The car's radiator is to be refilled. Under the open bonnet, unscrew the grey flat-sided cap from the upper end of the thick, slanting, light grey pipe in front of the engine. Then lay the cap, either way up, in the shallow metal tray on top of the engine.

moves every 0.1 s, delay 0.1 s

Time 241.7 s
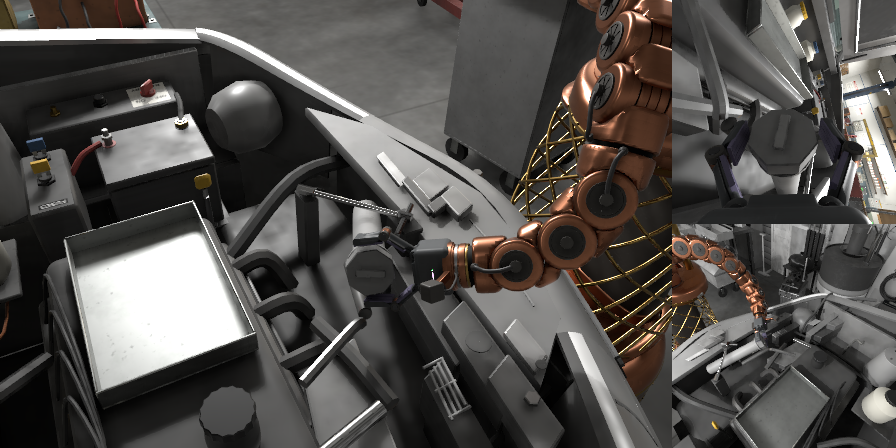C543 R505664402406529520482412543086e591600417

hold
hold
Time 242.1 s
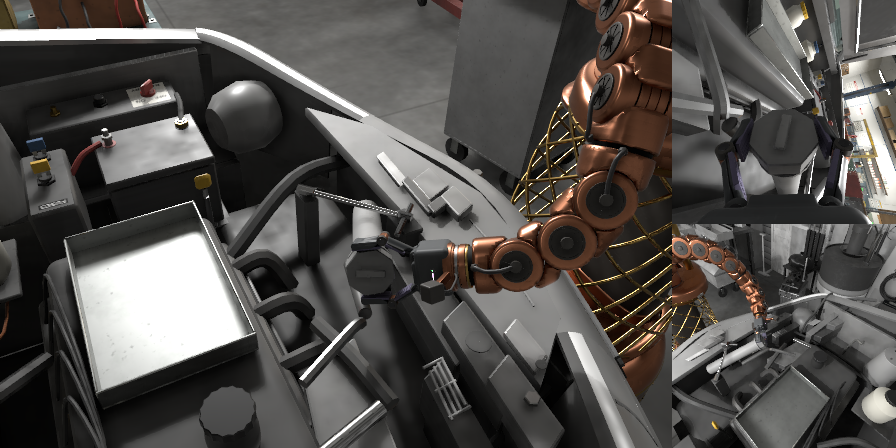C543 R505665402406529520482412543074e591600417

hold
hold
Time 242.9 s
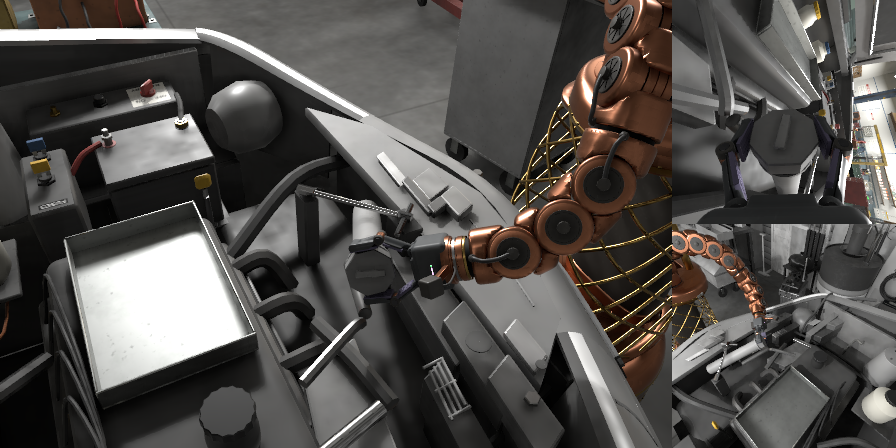C543 R505665402409539514470415542073e591594417

R500501500500492482500
R500501500500492482500
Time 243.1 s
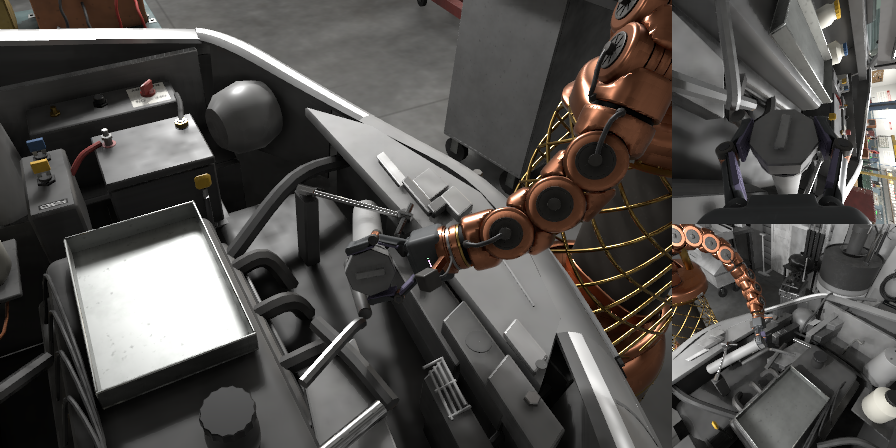C543 R505665402416553508454421540073e589584420

R500501500500492483500
R500501500500492483500
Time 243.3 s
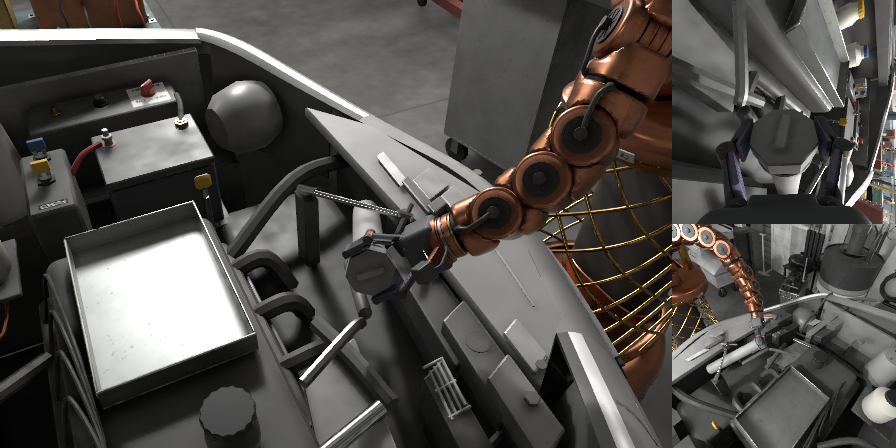C543 R505665401421561503444426538073e587580421

R500500500500492483500
R500500500500493485500
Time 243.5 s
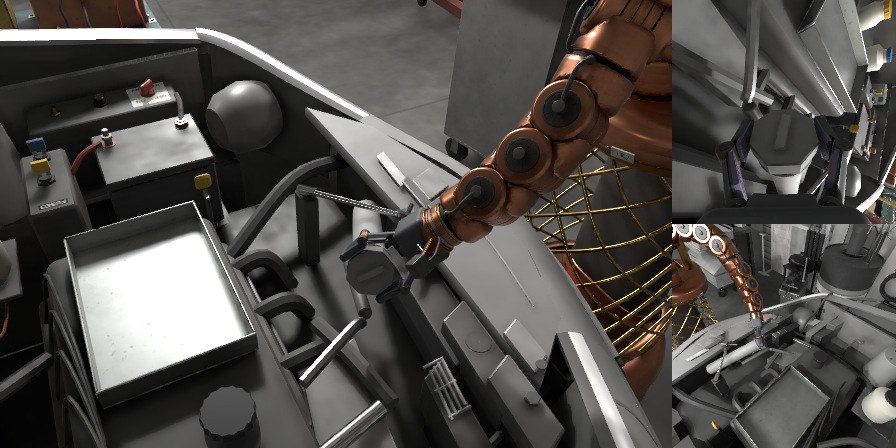C543 R505666401429570499434434534073e581574424

R500500500500494487500
R500499500500494488500
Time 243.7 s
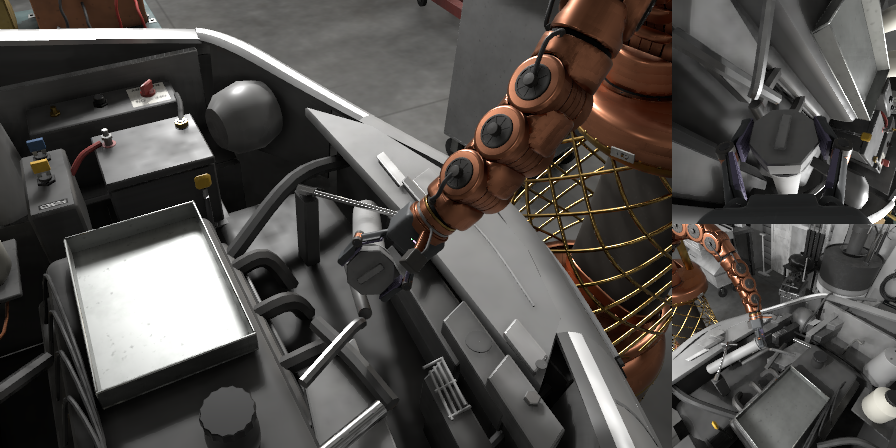C543 R506666401438578495424442531073e575570428

R500499500500494488500
R500499500500494488500
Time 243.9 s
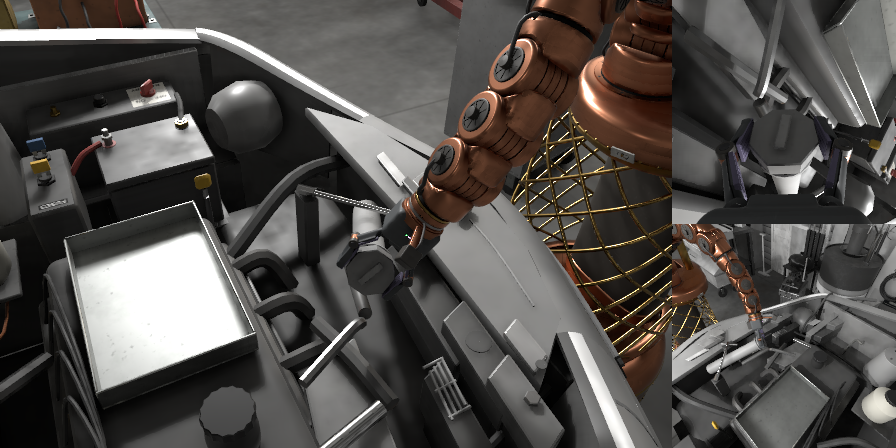C543 R506666401446583492418449527073e569567432

R500500500500494487500
R500500500500493486500e485502512
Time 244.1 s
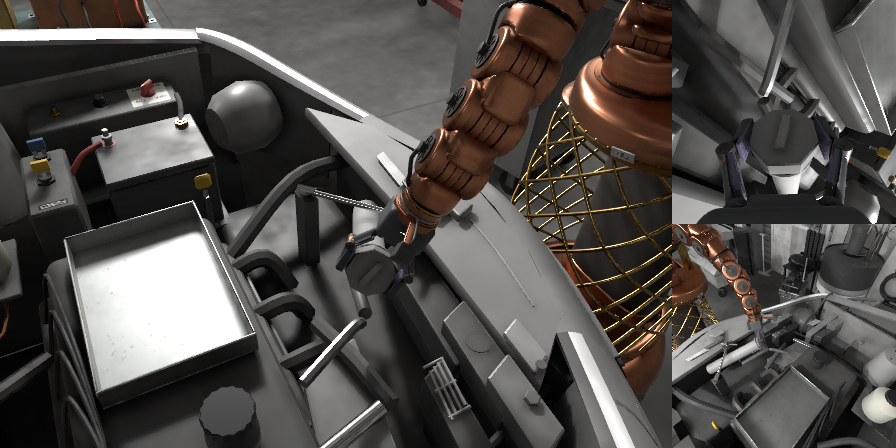C543 R506666401454588489413457524073e565567437

R500500501500493485500
R500500502500493484500
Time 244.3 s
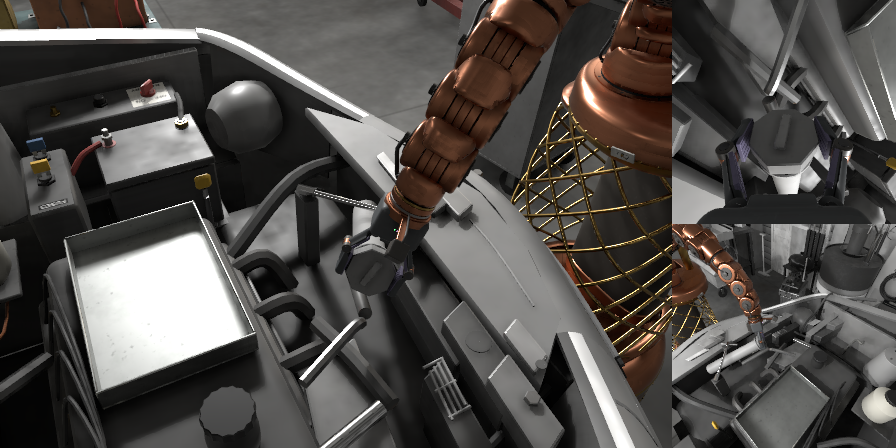C543 R506666401464592487408466519073e562567440

R500500501500492483500
R500500501499492483500
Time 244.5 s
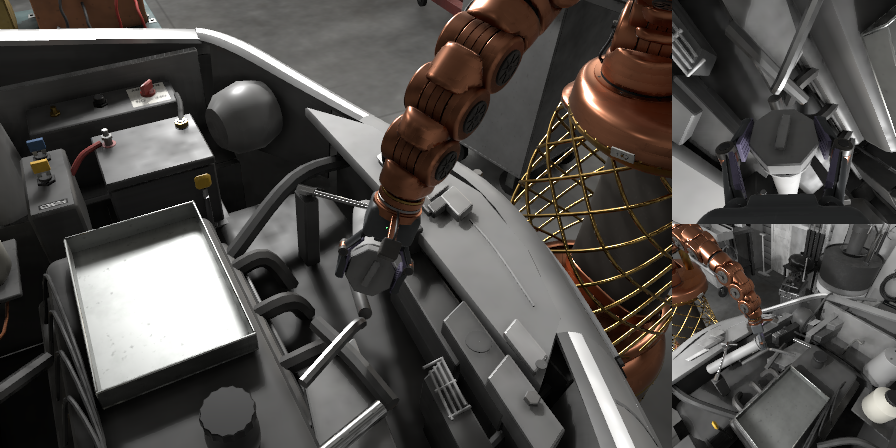C543 R507666401476596486404478514073e559569441

R500500501498492484500
R500500501498493485500
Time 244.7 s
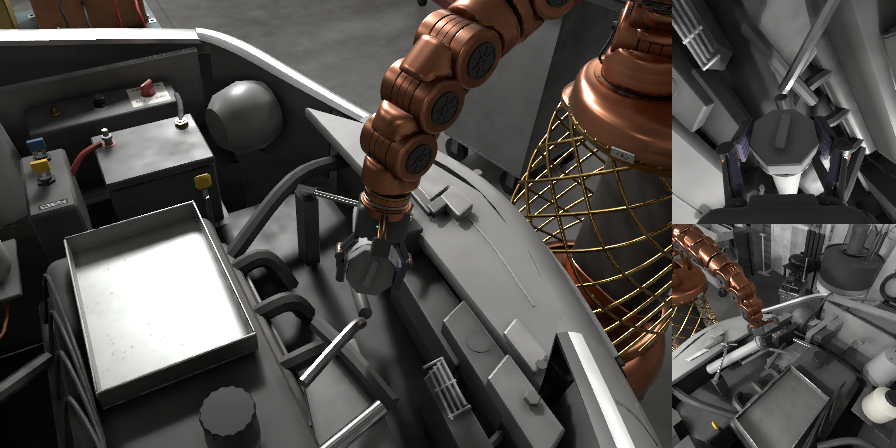C543 R507666401490598485401491508073e556573440

R499499501498493485500
R499499501498494486500e475525502
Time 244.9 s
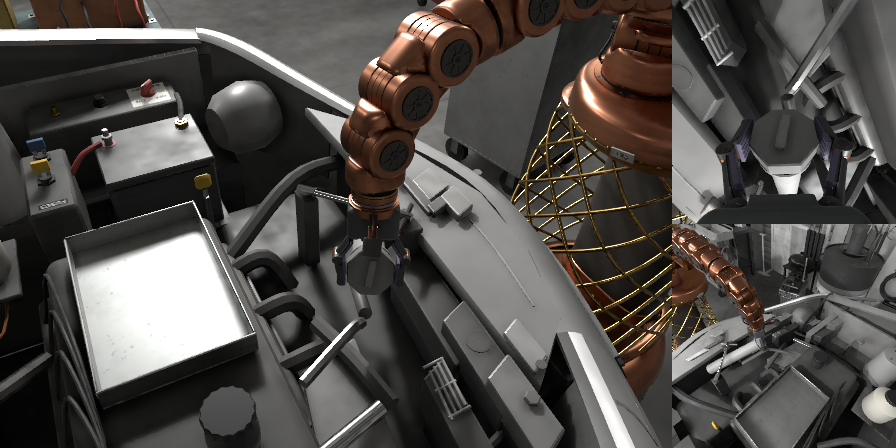C543 R507666401505599484400505501073e550581438

R499499500498494487500
R499499500498495489500e476528506
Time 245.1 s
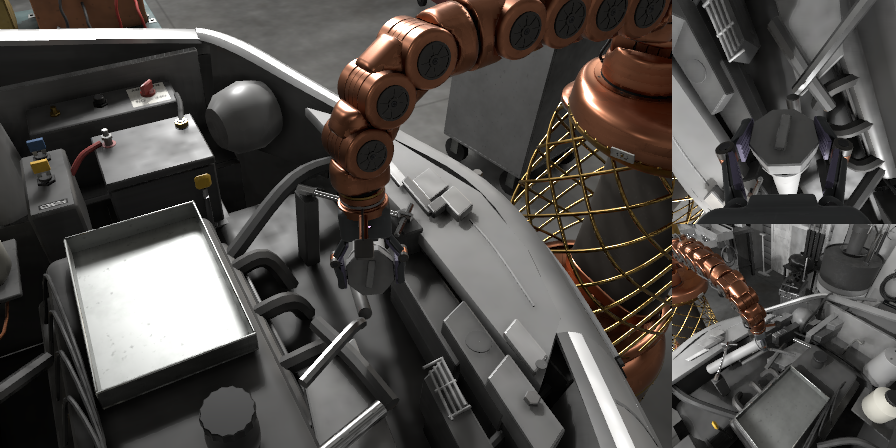C543 R508666401514598484401513497073e547584438

R499498499498496491500
R499498498498497493500e482525509
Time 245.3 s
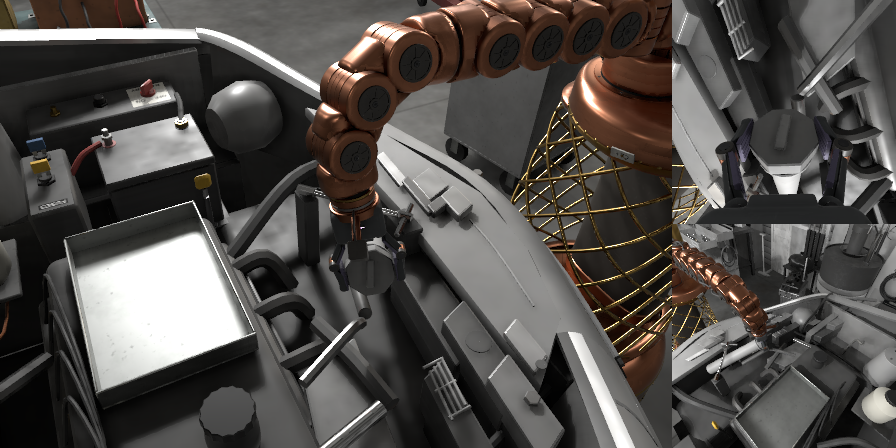C543 R508666401523596485403522493073e542590439

R500498498
hold
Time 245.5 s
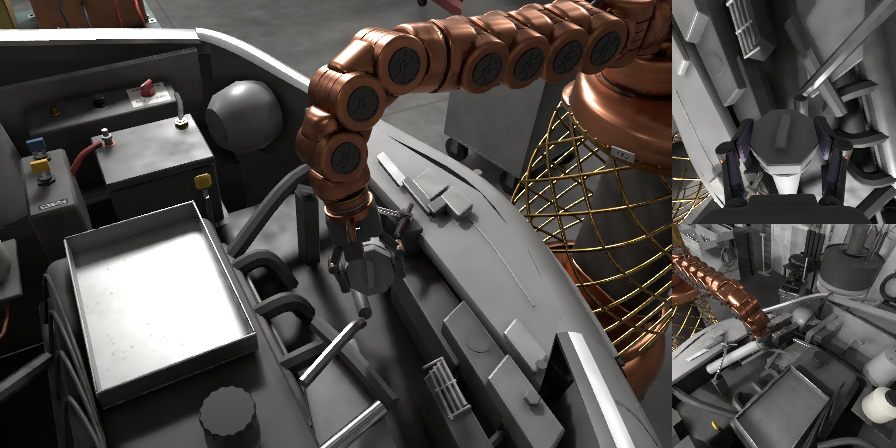C543 R508666401528595486404527490073e539596440

hold
R499499498499500500512
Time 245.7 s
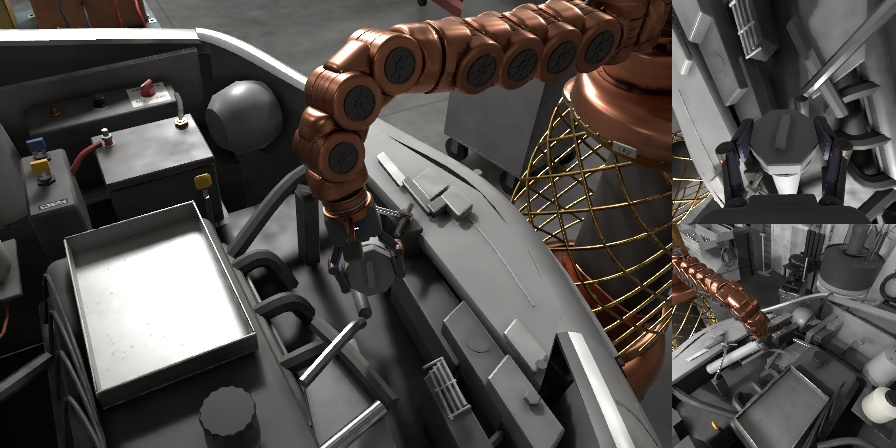C543 R508666401529594485405528490073e538597441

hold
R499499499
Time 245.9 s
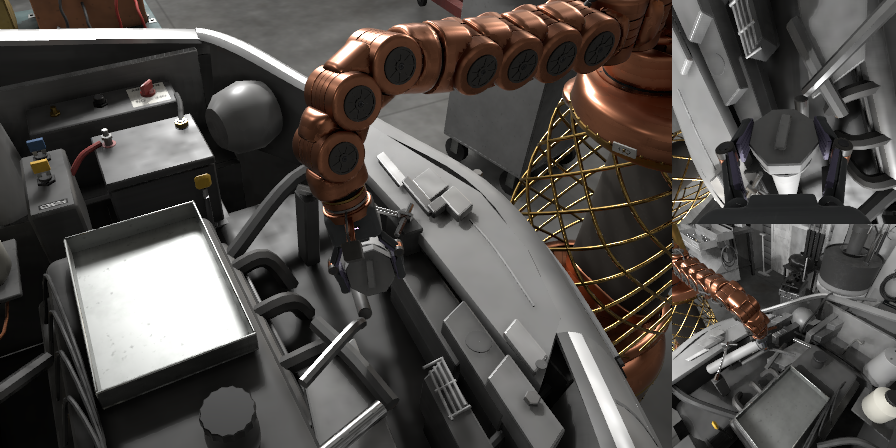C543 R508666400529594485405528489075e538597441

hold
R500500500500501501500
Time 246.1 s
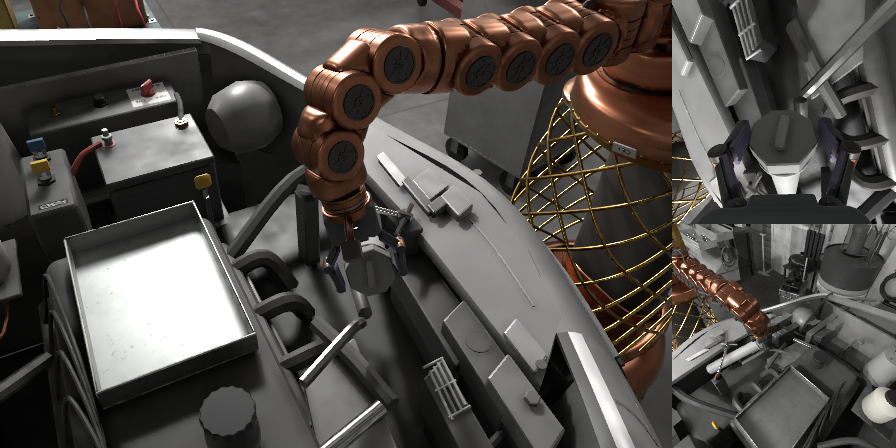C543 R508666400529594484405528489085e538597441

R499500500501503505500
R499500500502504508500
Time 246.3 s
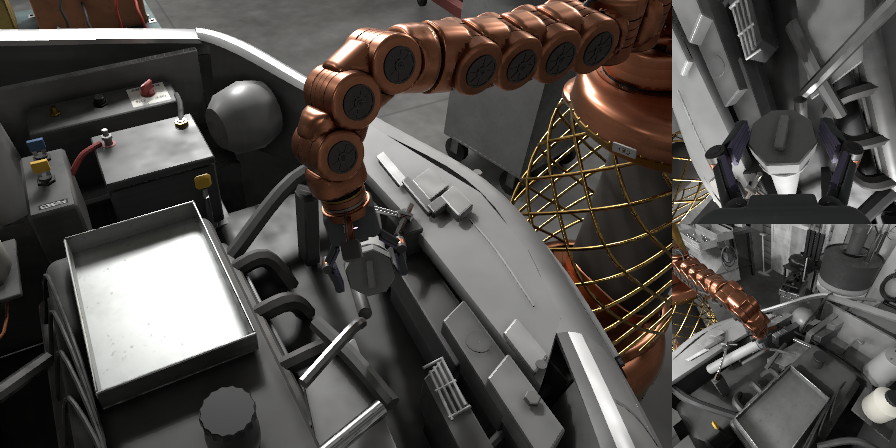C543 R508666400529595484404527490085e538596441

R499498500502505512500e526466490
R499499501503506514500
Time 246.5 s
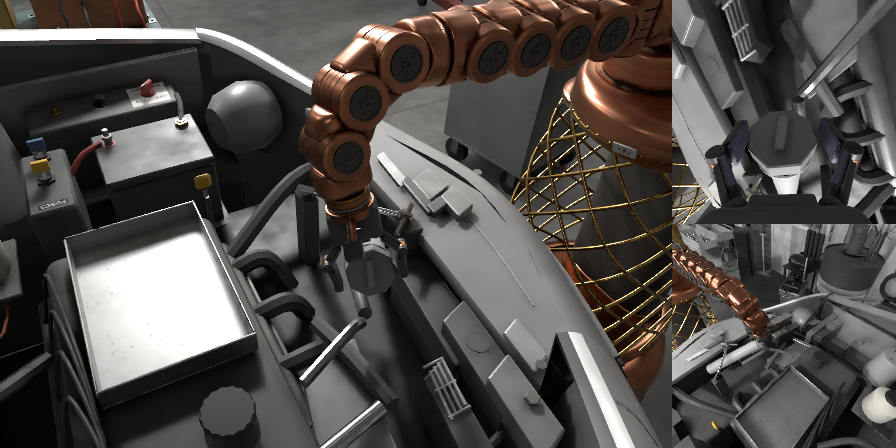C543 R508666400523596484403522493085e541590439

R500498500504507515500
R497499501505508516500
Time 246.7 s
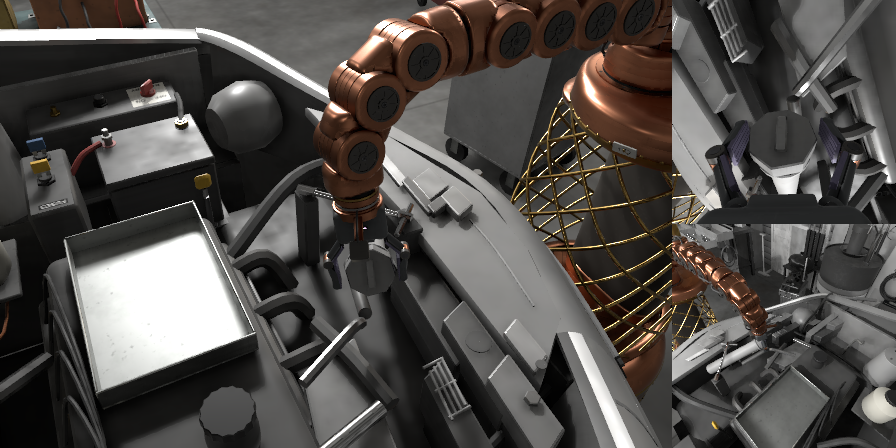C543 R507666400513598485401513497085e547584437

R499498500505508517500
R499498500504508518500
